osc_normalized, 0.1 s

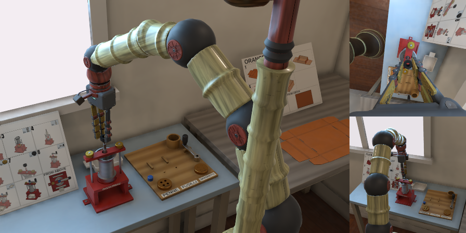R 693 20 276, 0 0 -100, 100 5 0, 26. Camera -304 641 1118, 61 -57 -55, -67 -74 3

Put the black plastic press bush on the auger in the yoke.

[0.000, 0.000, -0.015, 0.000, 0.000, 0.000, 1.00]
